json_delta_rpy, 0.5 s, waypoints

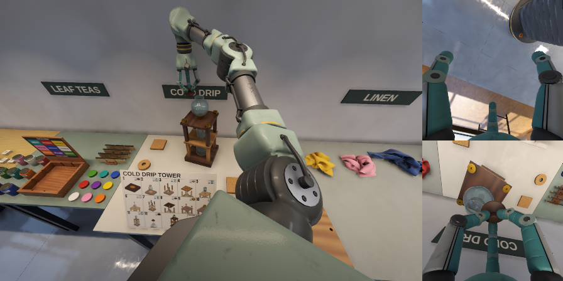R 520 -566 495, -3 0 -100, 97 23 -3, 15, tips 0 -14 146, 15 8 146, -12 8 146. L 96 539 450, 0 0 -100, 0 -100 0, 142, tips 0 82 147, 71 -41 147, -71 -41 147. Base. Head -57 43. Camera 71 -70 776, 40 -61 -69, -84 -55 0

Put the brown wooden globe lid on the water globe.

{"right": {"position": {"x": -29.9, "y": -37.4, "z": -1.2}, "rotation": {"roll": 0.0, "pitch": 0.1, "yaw": 0.9}, "grip": 0.00, "thumb": {"thumb_x": 0.0, "thumb_y": 3.8, "thumb_z": -1.5}, "index": {"index_x": -5.2, "index_y": -2.2, "index_z": -1.7}, "middle": {"middle_x": 3.8, "middle_y": -3.3, "middle_z": -2.0}}, "left": {"position": {"x": 0.0, "y": 0.1, "z": 0.0}, "rotation": {"roll": -0.4, "pitch": -0.2, "yaw": -0.2}}, "base": {"forward": -0.2, "left": -0.1, "turn_left": 0.0}}
